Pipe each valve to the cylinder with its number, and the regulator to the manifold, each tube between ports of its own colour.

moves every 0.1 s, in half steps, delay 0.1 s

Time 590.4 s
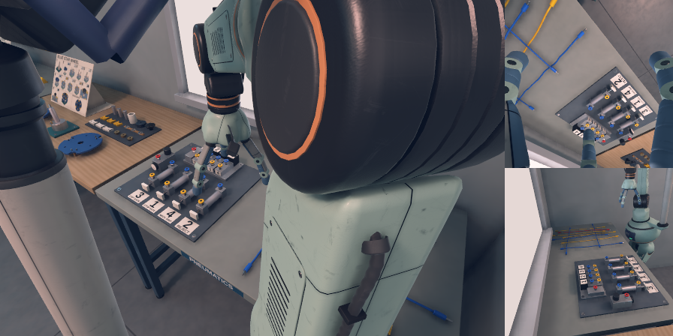C537 R486587364500600500405500531142t500418647i571541647m429541647e513509283

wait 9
R500498500t500501500i499500500m501500500
R500486500t500512500i490494500m510494500
R500474500
R500480500t500510499i491495499m509495499
Rt500507499i491495499m509495499
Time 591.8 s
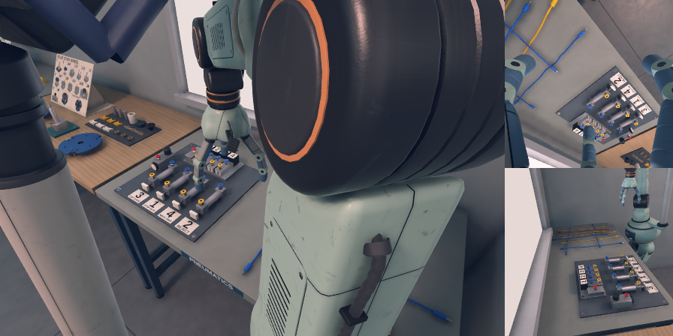C537 R486584364500600500405500531128t500428647i562536647m438536647e514509282

Rt500506500i490495500m510495500
Rt500505500i490494500m510494500
Rt500506500i489494500m511494500
R500492500t500507500i490494500m510494500e500492500
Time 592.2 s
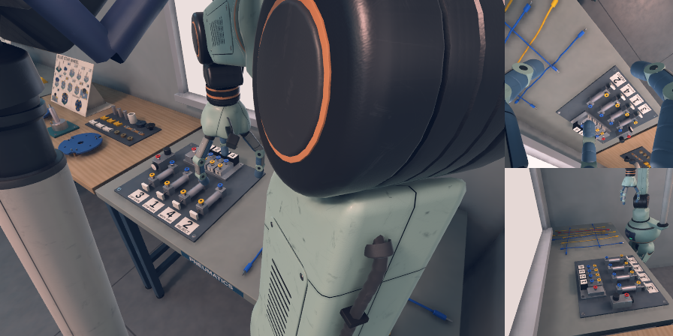C537 R486583364500600500405500531106t500436647i551530647m449530647e514509282

R501476501t500508500i490494499m510494499e499478499
R500466503t500509500i490494495m510494495e499464499
R500472503500500500500t500509500i490494491m510494491e497464500
R500488500t500509500i488493488m512493488e497476500
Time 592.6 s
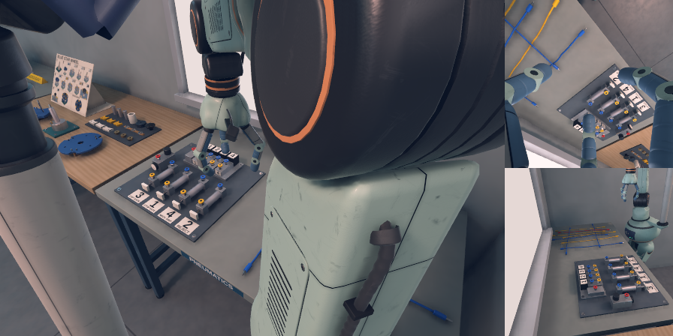C537 R486578364500600500405500531079t500446647i538522645m462522645e513505282

Rt500511495i489494491m511494491
R498502496t500512492i490494495m510494495
Rt500512489i493496498m507496498
Rt500513490
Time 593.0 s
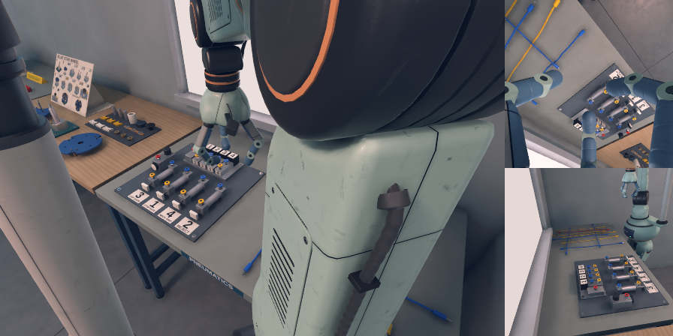C537 R486577364500600500405500531048t500460642i525514633m475514633e513502282

Rt500509494
Rt500507498i499499500
Rt500505500 B501503498
Rt500495502i499499499m501499499 B501507496
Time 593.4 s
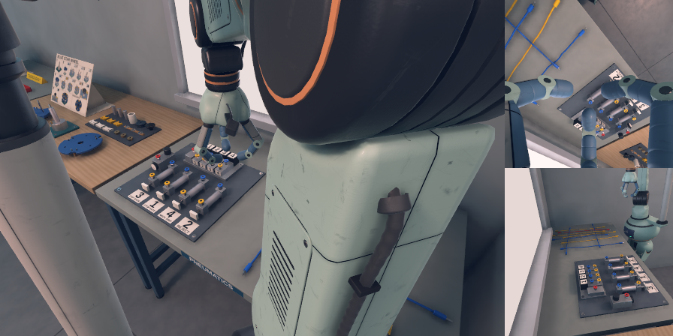C537 R486577364500600500405500531034t500473633i521512633m479512633e513502282

Rt500499501i499500500m501499500 B501511494
Rt500503499 B502515493
B503518491
B503521489
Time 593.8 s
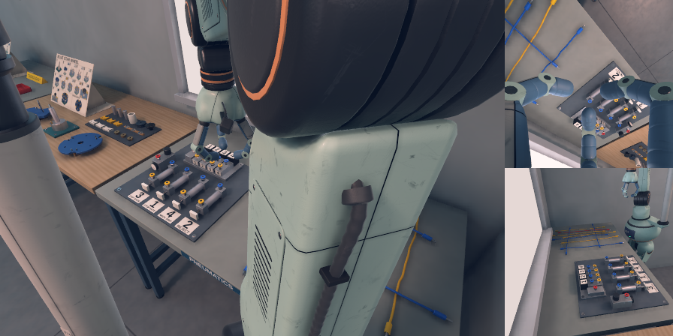C537 R483577366500600500405500532032t500473634i520512632m480511632e509502284

B503525487
B504528486
B504530485
B505531483
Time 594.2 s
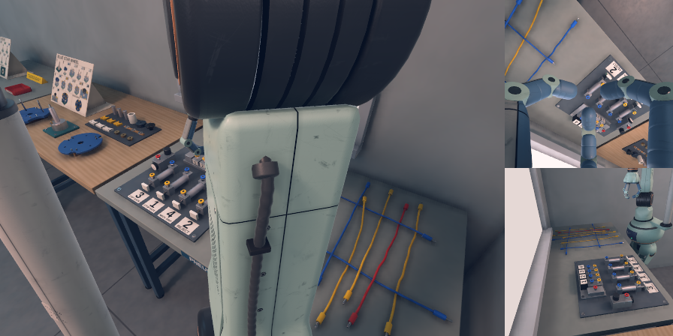C537 R477577371500600500407499536030t500477633i520512633m480511633e500502289

B505534482
B505536482
B506537481
B506537480
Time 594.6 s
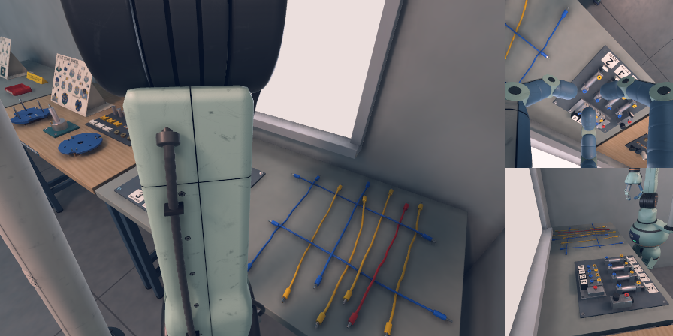C537 R468577380499600500409499541030t500477633i520512633m480511633e487502296

B506537480
B505538480
B505538480
R497500500 B506537481
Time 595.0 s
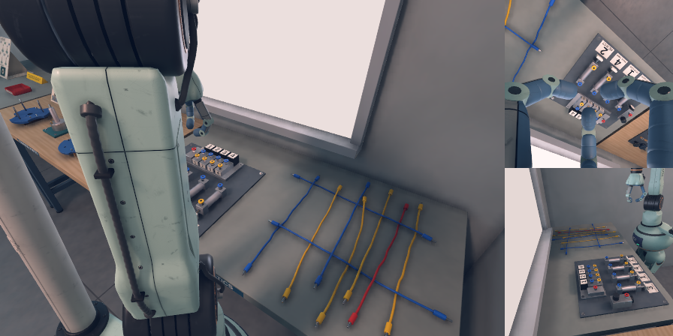C537 R460577390499600500411499546030t500477633i520512633m480511633e473502305

B506536482
B505535482
B505533482
B504531484
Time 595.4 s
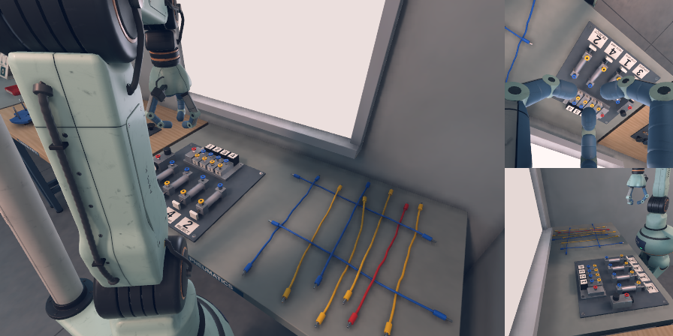C537 R451577400500600500414500551030t500477633i520512633m480511633e460502314

B504528485
B504525487
B503523488
B502519490
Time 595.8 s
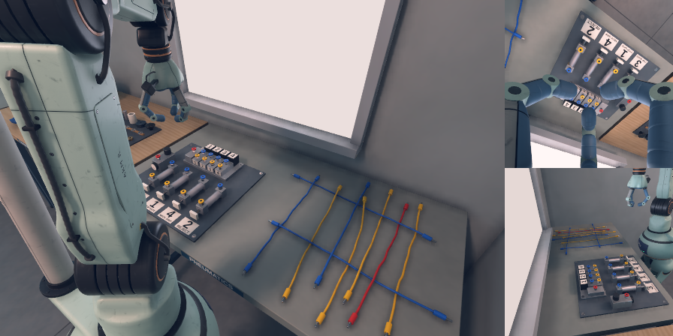C537 R445577408500600500417500555030t500477633i520512633m480511633e450502322

B502516492
B502512494
B502508496
B501504498
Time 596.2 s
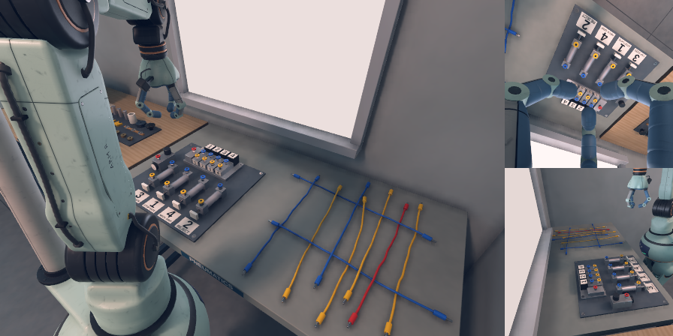C537 R442577413500600500418500557030t500477633i520512633m480511633e445502327

hold
hold
hold
hold
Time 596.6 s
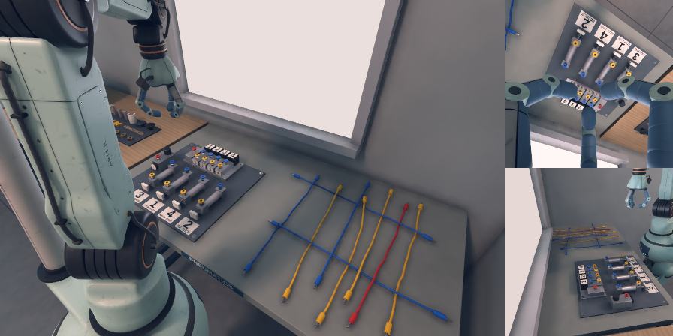C537 R442577414500600500418500558030t500477633i520512633m480511633e444502328

hold
R535528495490512499500
R573556489482524499500
R589568487479528499500
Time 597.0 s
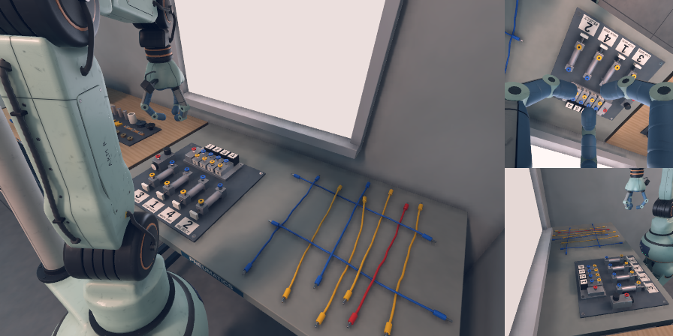C537 R447581413500600495422503562030t500477633i519512633m480511633e444502329

R586566485479530499500
R579562481480532498500
R574558479481532496500
R570556478483532495500
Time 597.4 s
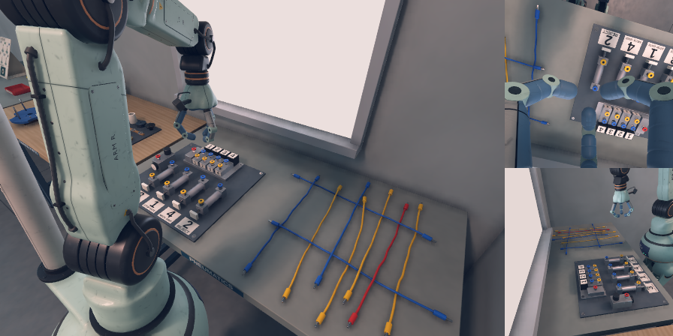C537 R465595409497598480438514578030t500477633i519512633m480511633e446504341

R570556475484532496500
R570556472484534496500
R571556471484534496500
R571558468483534498500
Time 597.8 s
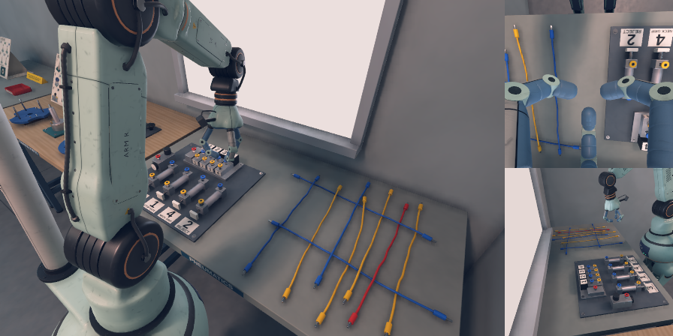C537 R480607403492595469460525588030t500477633i519512633m480511633e452507351

R568558465484532496500
R571558462484534496500
R571558460486534498500
R572560458487532496500
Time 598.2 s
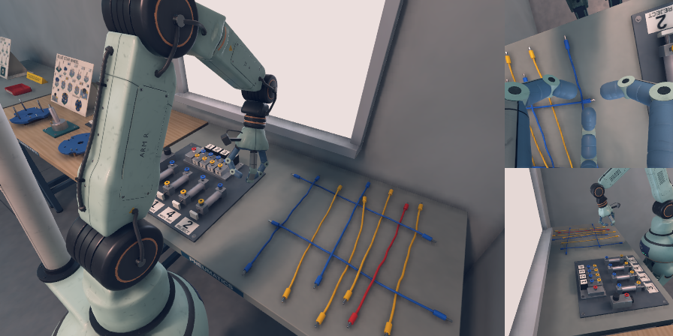C537 R496620395484591461484537592030t500477633i519512633m480511633e463513360

R574560457486532495500
R575562455486534495500
R574562454489534495500
R575562450490532493500
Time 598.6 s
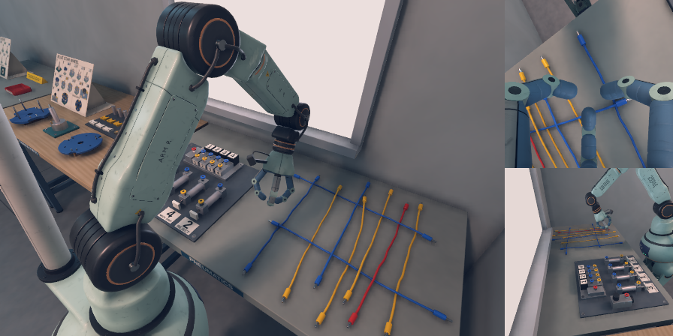C537 R512634385475587457509546588030t500477633i519512633m480511633e478521366

R575560447490532493500
R570556445491532492500
R570558440491532492500
R569554438491530492500
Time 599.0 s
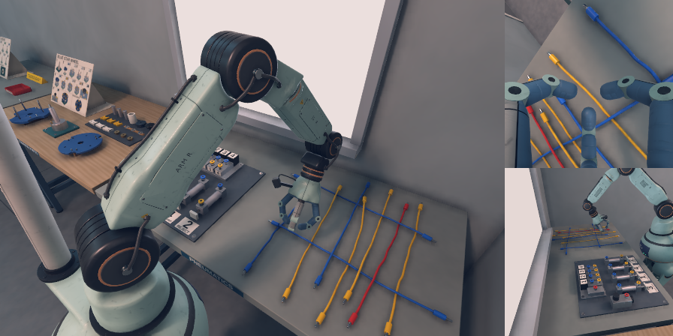C537 R528647373468585458533552579030t500477633i519512633m480511633e493532366

R563550439493528490500
R553542443494526492500
R544534451494522492500
R540528455496518493500
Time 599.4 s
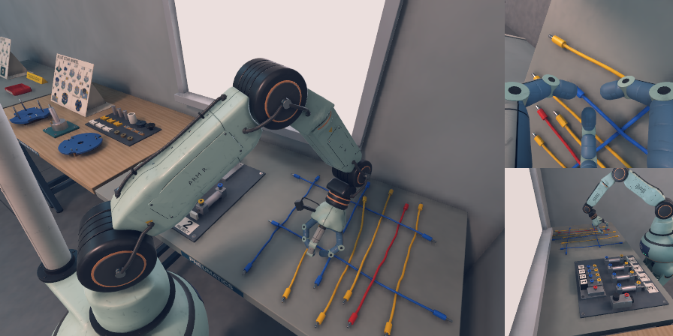C537 R541657360464584460551553567030t500477633i519512633m480511633e506542361

R533522462497514494500
R518514478498508496500
R505504494
hold
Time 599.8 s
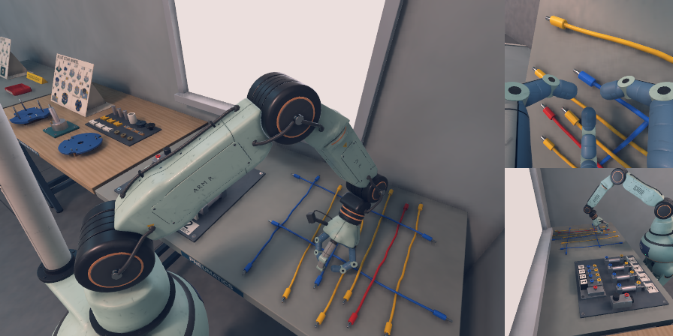C537 R547661354463585462559553561030t500477633i519512633m480511633e511547357

hold
R484518485500486500500
R472536471500476500500
R478540477500482500500
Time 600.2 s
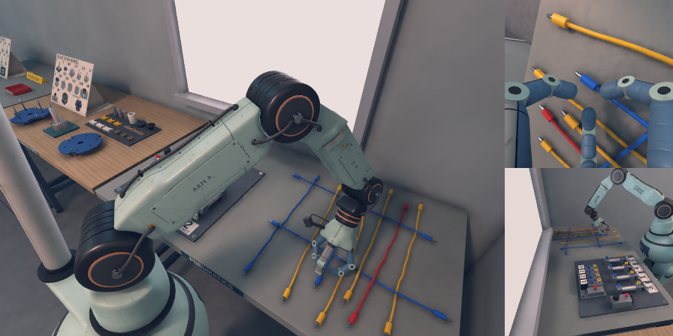C537 R544664351466585460554553565030t500477633i519512633m480511633e511546357

R490536488t500504500i496497500m504498500
R497526497
R500512500t500504500i496497500m504498500
R500510500t500504500i496499501m504499501
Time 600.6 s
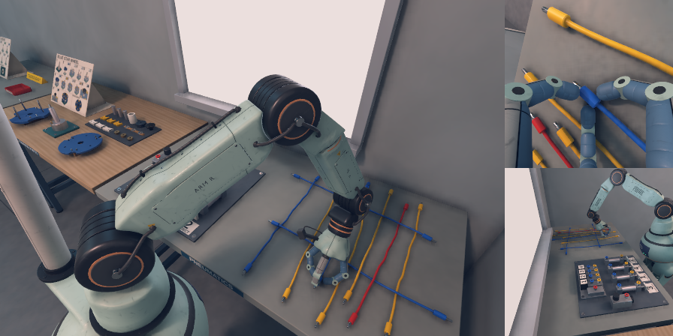C537 R542670349468585458551553568022t500480633i517508632m483508632e512548358

R499512499t500504500i496499501m504500501
Rt500499500i495499500m505500500
Ri495499500m505499500
Rt500499500i499502500m501502500
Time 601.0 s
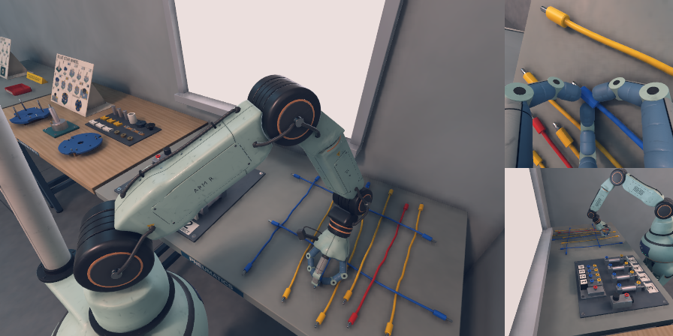C537 R542670349469585458551552568016t500481632i513505632m486505632e512548358

Rt500504499i496501498m504501498
R499502499
R499494499
R499486499t500502500i496500498m504500498
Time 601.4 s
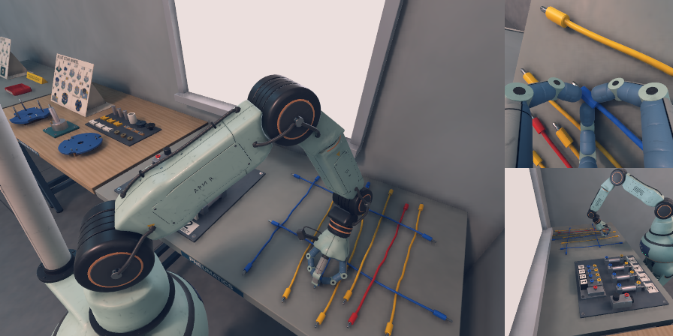C537 R542670349468585458551553568014t500483631i512505632m487506632e512548358

R500474500i495499498m505499498
R500462500t500501499i494498497m505498497
R500456500m506498497
R500472500t500502499i493498496m507498496
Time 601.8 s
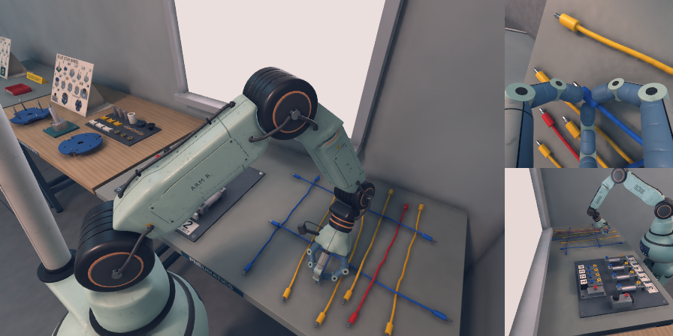C537 R542664349468585458551553568012t500484631i512505632m487506632e510545357

R500490500t500502499i493498495m508498495
Ri492497495m509497495
Rt500502499i491497494m509497494
R497498506501502499500i490497493m510497493
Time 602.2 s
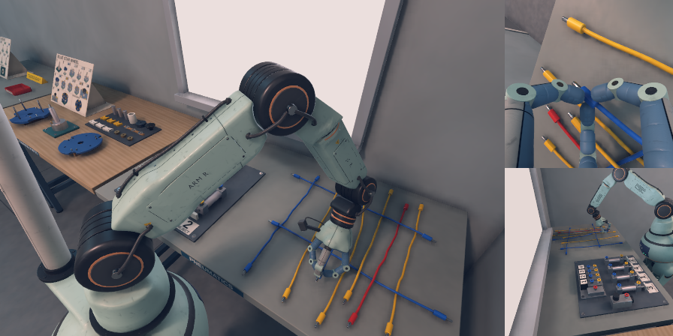C537 R542661349468585458551553568011t500486630i512504632m487505632e508542357

R481486540507512493500i489497492
R464474576515520487500m511497493
R456468591519524482500
R456468593521526481500
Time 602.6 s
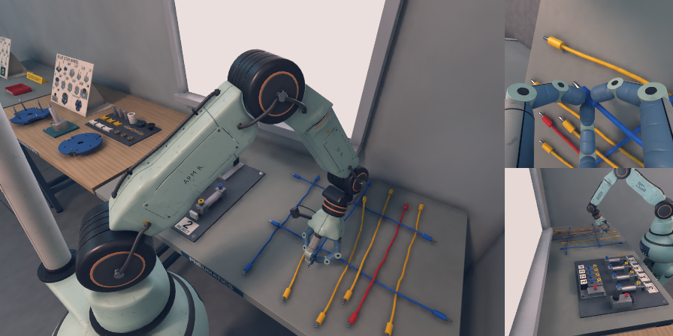C537 R537657360471590467561544566010t500487629i512504632m487505632e504538358

R456470593521526481500
R456470596519526480500i488498493
R458470598518526478500t500500501
R458472600516528477500i488498492
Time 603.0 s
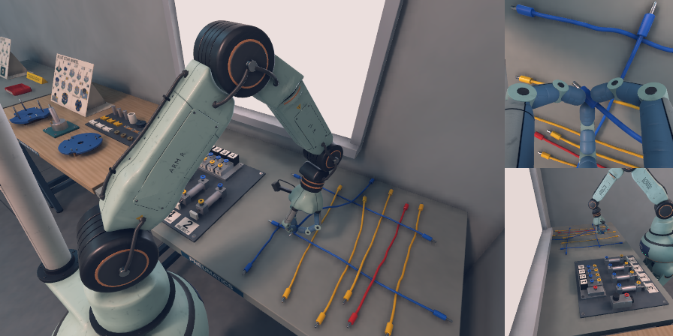C537 R528651381481597485579524557010t500487629i512504632m487505632e491527360

R461476600516526477500
R462476602515526478500
R465480602513526477500m512497492
R465484602512526476500
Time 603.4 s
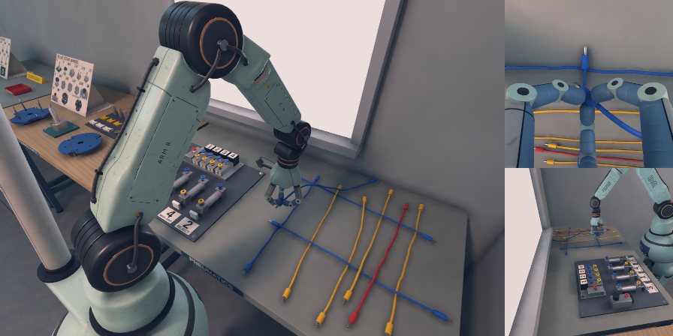C537 R520646404497600497591504541010t500487629i512504632m487505632e479521364

R468486599511524477500
R472488597509524476500
R473490593508524477500t500500501i487498492
R470492593508522477500m512498492
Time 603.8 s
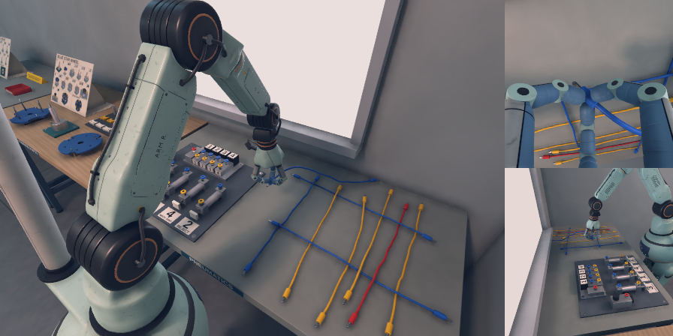C537 R513643425515599503596485524010t500487629i512504632m487505632e471520370

R466494592506522476500
R459496593505524474500i487498491
R451496594502526474500
R441498592501526473500t500500501
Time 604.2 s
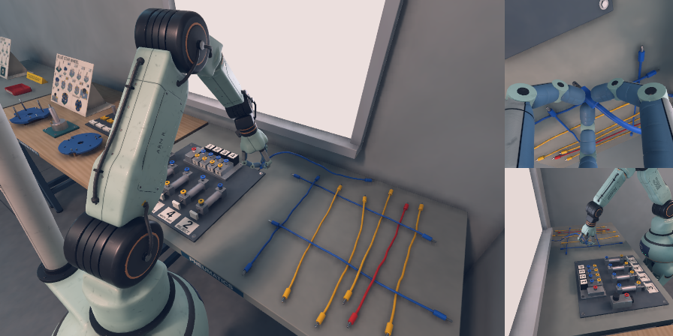C537 R506641446533594502594467506011t500486630i512505632m487505632e464525381

R429500584502522472500
R420500576501516473500
R411500565501508473500
R408504557499502475500t500500501m513497491
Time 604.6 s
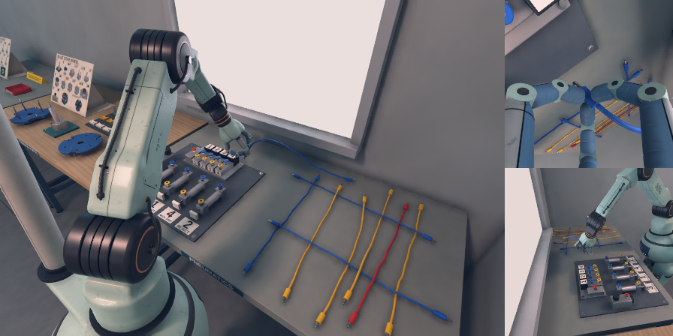C537 R490641464551586495585448493011t500486630i512505632m487505632e453535395

R414506548498500476500
R428508539498500479500
R437510532499500483500m512498492
R447512527500500489500
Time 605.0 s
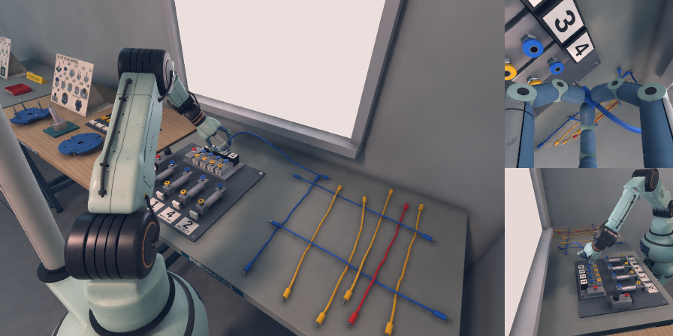C537 R473642473565575494575434494011t500486630i512505632m487505632e439546404

R457516523m513497491
R464520521t500500501i486499490
R481514512
Ri487499491
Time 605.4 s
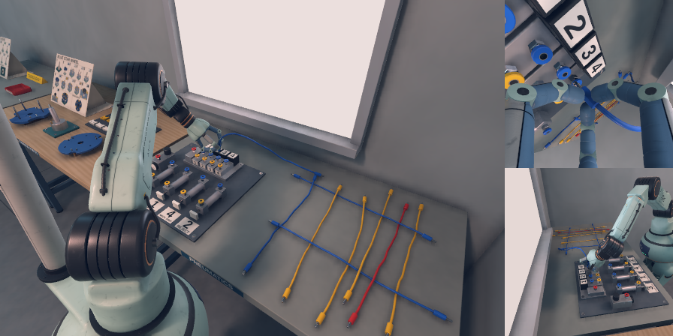C537 R464645478568573494573432494011t500486630i512505632m487505632e433554408

R499500499
Ri487498491m513498491
hold
R500502500
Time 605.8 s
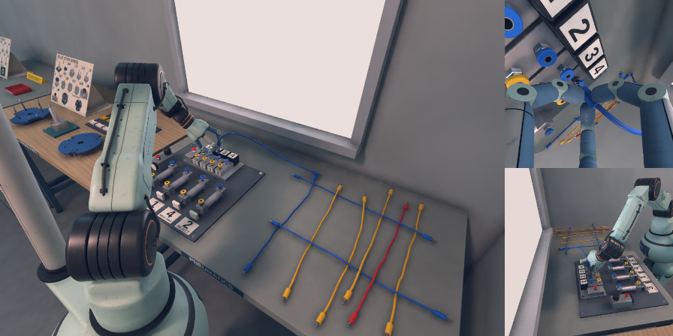C537 R463646478568573494573432494011t500486631i512505632m487506632e432555409

R499510499
R497512497
R499506499
hold
